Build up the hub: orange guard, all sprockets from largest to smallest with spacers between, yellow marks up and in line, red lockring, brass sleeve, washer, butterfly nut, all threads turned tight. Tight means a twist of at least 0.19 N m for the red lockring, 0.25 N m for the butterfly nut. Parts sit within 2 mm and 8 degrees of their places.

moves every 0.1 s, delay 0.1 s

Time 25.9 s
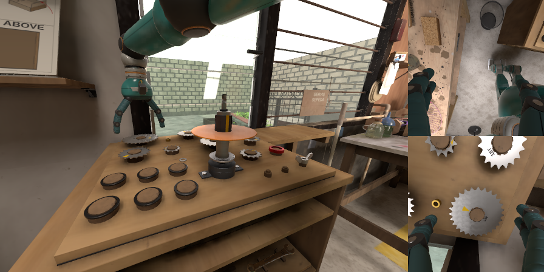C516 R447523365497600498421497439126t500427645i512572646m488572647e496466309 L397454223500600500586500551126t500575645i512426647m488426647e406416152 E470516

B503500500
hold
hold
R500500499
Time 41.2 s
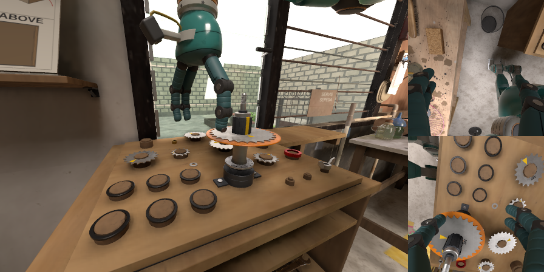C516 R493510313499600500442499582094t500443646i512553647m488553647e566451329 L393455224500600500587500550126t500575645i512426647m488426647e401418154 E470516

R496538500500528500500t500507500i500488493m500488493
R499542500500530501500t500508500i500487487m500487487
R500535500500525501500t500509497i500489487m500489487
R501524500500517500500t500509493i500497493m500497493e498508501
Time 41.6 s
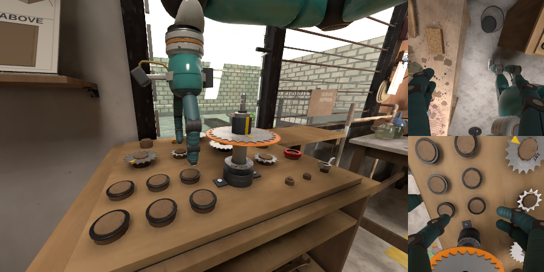C516 R490524313500600500480500598070t500450646i512537639m488537639e561458331 L393455224500600500587500550126t500575645i512426647m488426647e400418154 E470516

R501512500500508500500t500509490i500498496m500498496
Rt500510487
Rt500508495i500499499m500499499
R500500500500500500500t500502502i500497499m500497499
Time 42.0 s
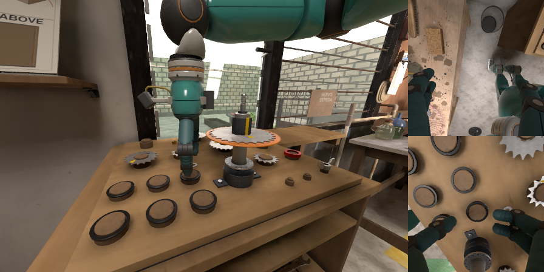C516 R490531313500600500496500600051t500463635i512531631m488531631e561461331 L393456224500600500587500550126t500575645i512426647m488426647e400418154 E470516

Rt500498502i500500499m500500499
R500501500t500501496m500500499
R500506501t500502498i500499500m500499500
R501513501t500500498i500501501m500501501
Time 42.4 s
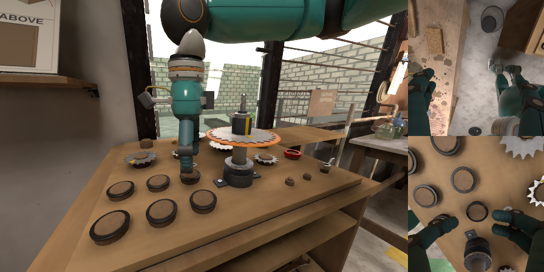C516 R490531313500600500496500600048t500465635i512530630m488530630e561461331 L393456224500600500587500550126t500575645i512426647m488426647e400418154 E470516

R501516501t500500499i500500501m500500501
R501515501t500501497i500501500m500501500
R500513501
R500511500
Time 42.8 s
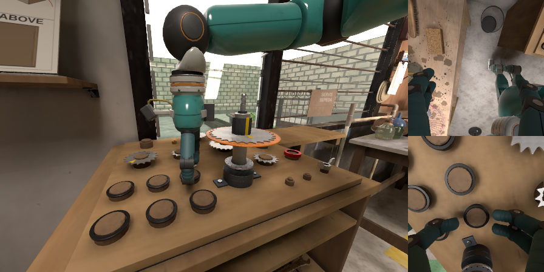C516 R490537314500600500496500600047t500467631i512531631m488530631e561464332 L393456224500600500587500550126t500575645i512426647m488426647e400418154 E470516

R500506500
hold
hold
R500500500t500503500i500499500m500499500
Rt500505499i500497500m500497500
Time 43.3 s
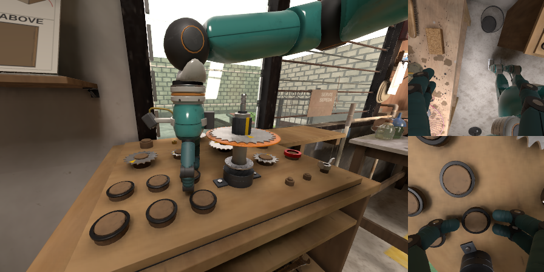C516 R490540314500600500496500600046t500468630i512531630m488531630e561466332 L393456224500600500587500550126t500575645i512426647m488426647e400418154 E470516

Rt500509500i500493500m500493500
Rt500510500i500488500m500488500
Rt500499500i500500499m500500499
Rt500500498i500501499m500500499
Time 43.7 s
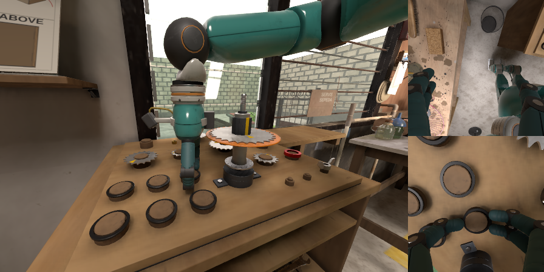C516 R490540314500600500496500600035t500474630i512525631m488526631e561466332 L393456224500600500587500550126t500575645i512426647m488426647e400418154 E470516

Rt500501498
Rt500504499i500498500m500498500
R500499500t500503500
R500498500
R500496500
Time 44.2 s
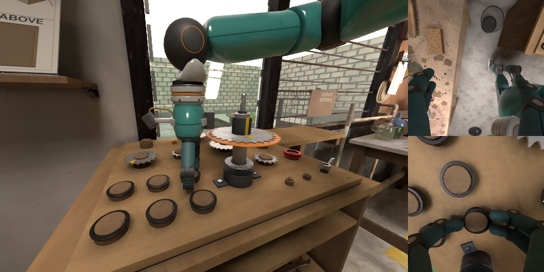C516 R490540314500600500496500600036t500474629i512527630m488527630e561466332 L393456224500600500587500550126t500575645i512426647m488426647e400418154 E470516

R500493500t500503499i500498499m500498499
R500490500
R500489500
R500490500
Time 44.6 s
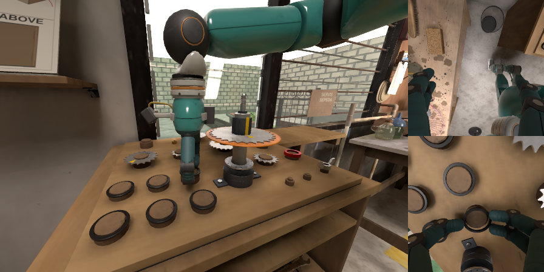C516 R490537314500600500496500600035t500474629i512526630m488526630e561464332 L393456224500600500587500550126t500575645i512426647m488426647e400418154 E470516

R500493500
R500496501
hold
hold
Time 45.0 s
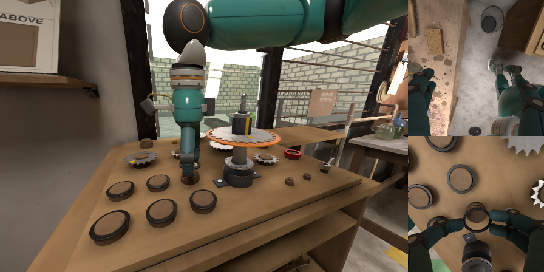C516 R490534314500600500496500600035t500474629i512526630m488526630e561463331 L393456224500600500587500550126t500575645i512426647m488426647e400418154 E470516

hold
R500491500
R500481500500499501500
R500475500
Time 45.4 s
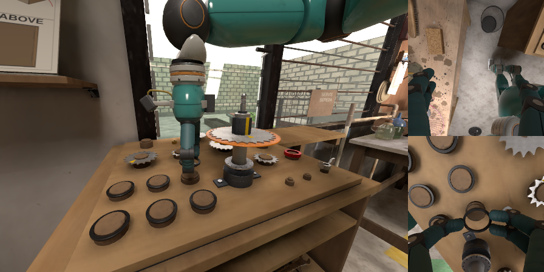C516 R490531314499600500496500600035t500474629i512526630m488526630e562462331 L393456224500600500587500550126t500575645i512426647m488426647e400418154 E470516

R500475500
R500474500500499501500
R500474500e503484497
R500474500500499501500
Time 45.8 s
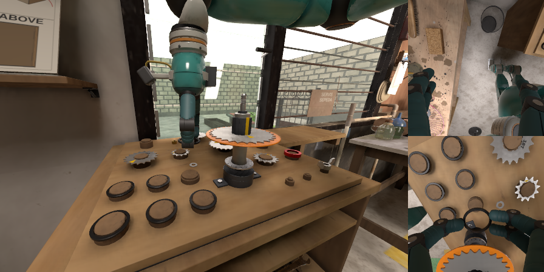C516 R490520314498600500494500600035t500474629i512526630m488526630e563457330 L393456224500600500587500550126t500575645i512426647m488426647e400418154 E470516

R500474500
R500473500500499500500
R500473500500499501500
R500474500
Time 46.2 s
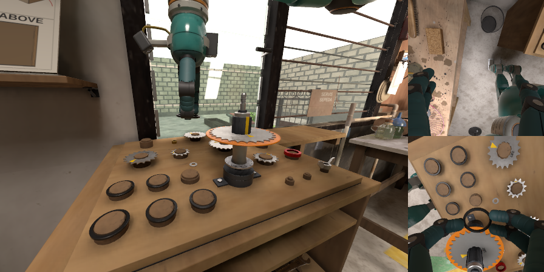C516 R490508314497600501493499600035t500475629i512526630m488526630e565451329 L393455224500600500587500550126t500575645i512426647m488426647e401418154 E470516

R500474500500499501500
R500474500
R502474500500499500500
R510479500500499501500
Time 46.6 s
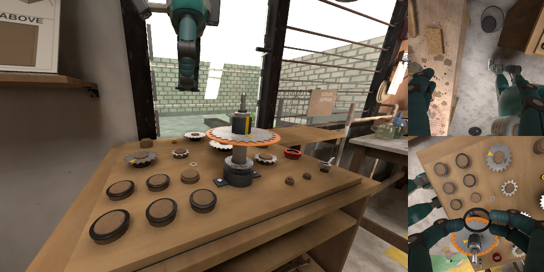C516 R490497314495600500492499600035t500475629i512526630m488526630e566446328 L393455224500600500587500550126t500575645i512426647m488426647e400418154 E470516

R521485500500498501500
R536493499499498501500
R546498499499498501500
R545503499500498501500
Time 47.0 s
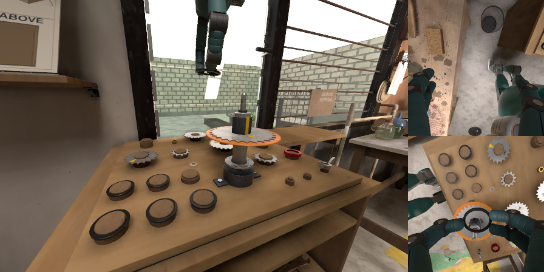C516 R499492313494600500489499599035t500475629i512526630m488526630e575444324 L393455224500600500587500550126t500575645i512426647m488426647e401418154 E470516

R535509499500498501500
R520521500500499501500
R508531500500499501500e513505493
R502532500e507504498
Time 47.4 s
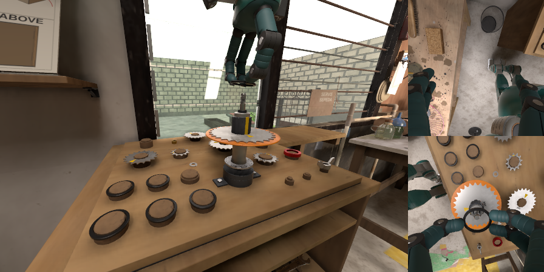C516 R514498313492600500487499599035t500475629i512526630m488526630e593446316 L393455224500600500587500550126t500575645i512426647m488426647e400418154 E470516

R500525500500499501500
R500514500
hold
R500500500
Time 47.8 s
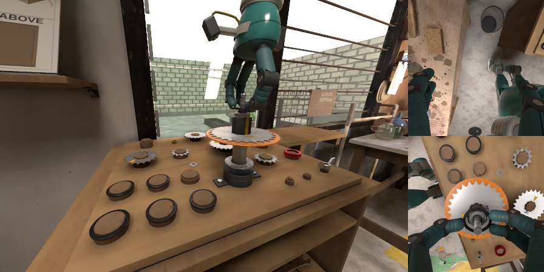C516 R514507313491600500486499599035t500475629i512526630m488526630e594447316 L393455224500600500587500550126t500575645i512426647m488426647e400418154 E470516

hold
R500500500
R501502500
R501505500
R501505500
R501504500
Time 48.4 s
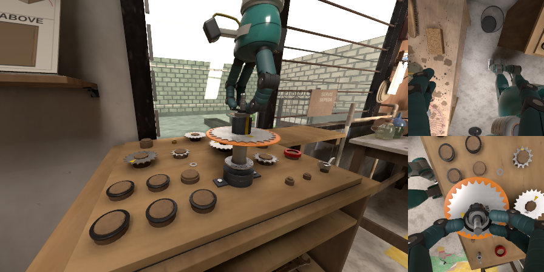C516 R515508313491600500486499599035t500475629i512526630m488526630e595448316 L393455224500600500587500550126t500575645i512426647m488426647e401418154 E470516

R500503500
R500502500
R499501500
R498501500
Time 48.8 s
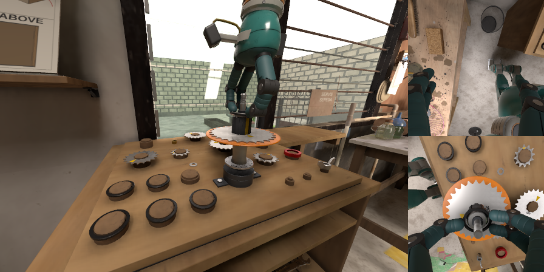C516 R515509313491600500486499599035t500475629i512526630m488526630e595448316 L393455224500600500587500550126t500575645i512426647m488426647e400418154 E470516

R498501500500500498500
R499501500501500495500
R499501500501500493500
R499502500501500492500
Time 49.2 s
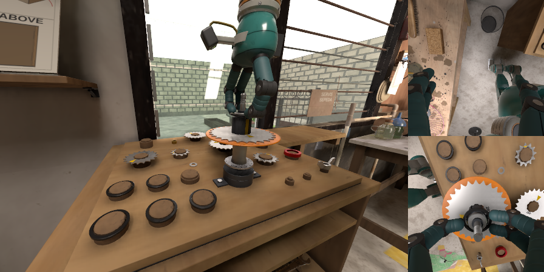C516 R514510313494600500486499599035t500475629i512526630m488526630e592449318 L393455224500600500587500550126t500575645i512426647m488426647e400418154 E470516

R500502500501500493500
R501502500501500495500
R501503500
R500505499500500499500
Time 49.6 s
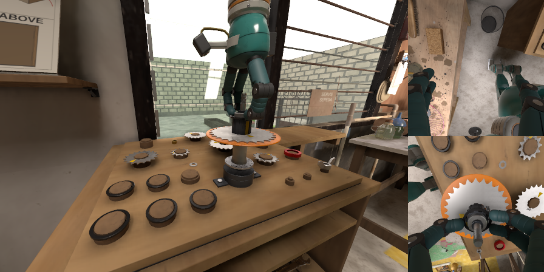C516 R515510313504600502486499599035t500475629i512526630m488526630e586449321 L393455224500600500587500550126t500575645i512426647m488426647e401418154 E470516

R500506499
R500506500
R500506500
R500505500
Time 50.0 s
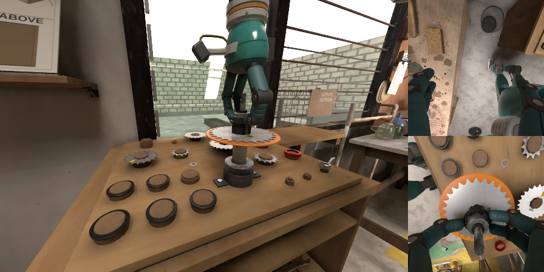C516 R515513313505600502486499599035t500475629i512526630m488526630e586450322 L393455224500600500587500550126t500575645i512426647m488426647e401418154 E470516

R500505500
R500506500
R500506500
R500506500
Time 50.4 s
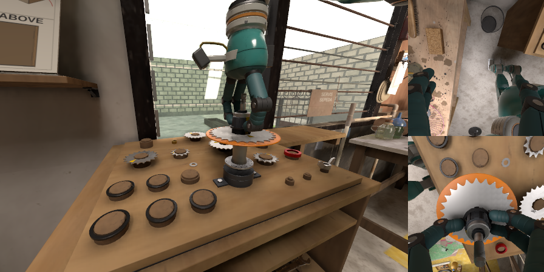C516 R515515313505600502486499599035t500475629i512526630m488526630e585451322 L393455224500600500587500550126t500575645i512426647m488426647e400418154 E470516

R500504500t500501500i500499500m500499500
R500502500t500501500i500499500m500499500
Rt500498500i500502500m500502500
Rt500497500i500503500m500503500
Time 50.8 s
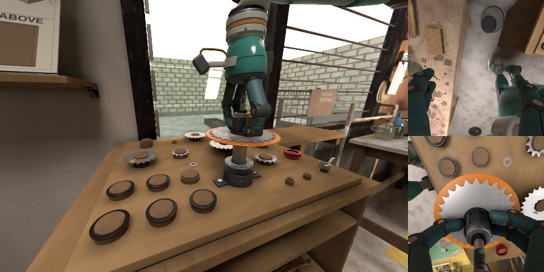C516 R515517313505600502486499599035t500475629i512526630m488526630e585452322 L393455224500600500587500550126t500575645i512426647m488426647e400418154 E470516

hold
Rm500501500
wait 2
R500499500
R500496500
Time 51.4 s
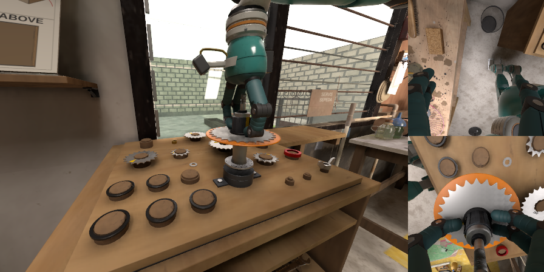C516 R515517313505600502486499599040t500472629i512529630m488529630e585452322 L393455224500600500587500550126t500575645i512426647m488426647e400418154 E470516

R500494500t500499500
R500494500
R500495500
R500494500t500499500
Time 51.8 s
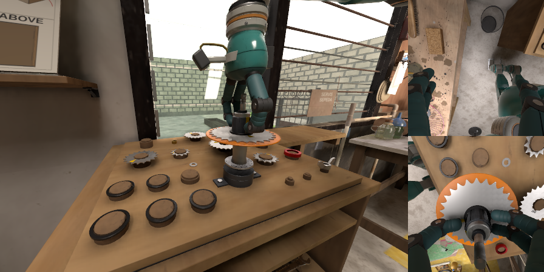C516 R515515313505600502486499599041t500471629i512529630m488529630e586451322 L393455224500600500587500550126t500575645i512426647m488426647e400418154 E470516

R500494500
R500494500
R500496500
hold
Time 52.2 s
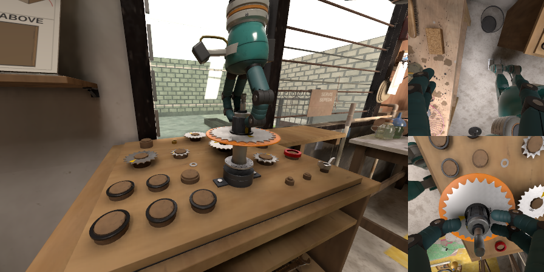C516 R515513313505600502486499599042t500470629i512529630m488529630e586450322 L393455224500600500587500550126t500575645i512426647m488426647e400418154 E470516

hold
R500493500
R500486500
R500483500
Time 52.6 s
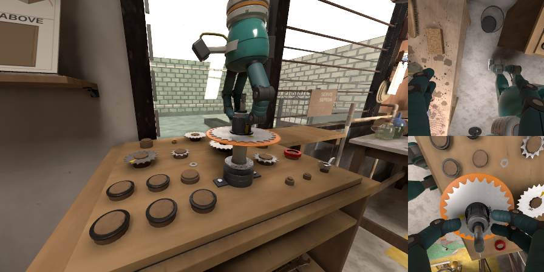C516 R515511313505600502486499599042t500470629i512529630m488529630e586450322 L393455224500600500587500550126t500575645i512426647m488426647e400418154 E470516

R500485500
R500491500
R500497501
hold
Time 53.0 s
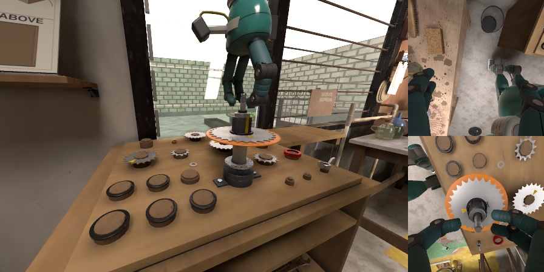C516 R515505313505600502486499599042t500470629i512529630m488529630e586448321 L393455224500600500587500550126t500575645i512426647m488426647e400418154 E470516

hold
hold
Rt500495506i500505506m500505506
Rt500483514i500519514m500519514
Rt500470516i500534516m500534516
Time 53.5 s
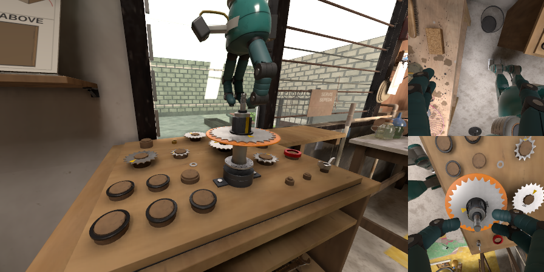C516 R515505313505600502486499599045t500469631i512530632m488530632e586448321 L393455224500600500587500550126t500575645i512426647m488426647e401418154 E470516

Rt500466510i500537509m500537509
Rt500476503i500524502m500524502
Rt500485499i500511499m500511499
hold
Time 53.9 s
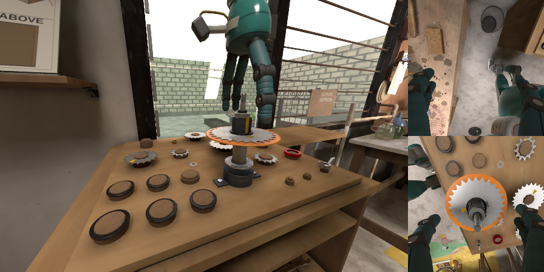C516 R515505313505600502486499599125t500430647i512572647m488572647e586448321 L393455224500600500587500550126t500575645i512426647m488426647e400418154 E470516

Rt500496499
R500499501t500504500i500495500m500496500
R500491506500501500500t500511500i500488500m500488500
R499482512500502500500t500503501i500498501m500498501
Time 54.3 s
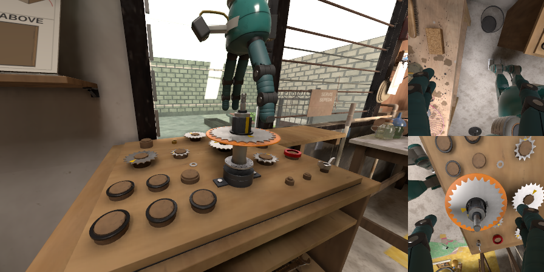C516 R515504313505600502486499599125t500429646i512571647m488571647e586448321 L393455224500600500587500550126t500575645i512426647m488426647e400418154 E470516

R499471520501503501500t500500499i500499499m500499499
R499466527501503501500t500501499i500496499m500497499
R499474535500504501500i500496499m500497499
R498486540500504500500t500504500i500497500m500497500e494497502
